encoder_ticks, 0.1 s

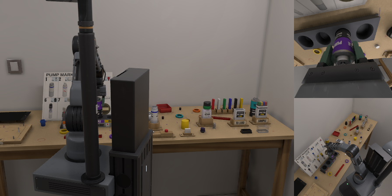R joints 76 20 105 1 54 -7, 170 -423 131, 1 0 -100, -94 -35 -1, 51. Torso joints 492. Base. Camera -483 1059 647, 23 -93 -29, -97 -24 1
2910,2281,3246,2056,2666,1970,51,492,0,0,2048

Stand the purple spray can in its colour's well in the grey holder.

2910,2301,3259,2057,2633,1969,42,492,0,0,2048
